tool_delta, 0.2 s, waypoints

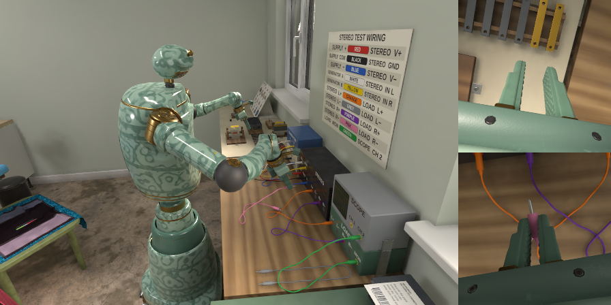R 203 568 921, 41 91 7, 17 0 -99, 10. L 88 547 1616, 39 92 4, 6 1 -100, 23. Base. Camera 707, -3 41 91, 100 7 0

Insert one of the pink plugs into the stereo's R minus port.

R513516544498500505490 L500500500 B500500500
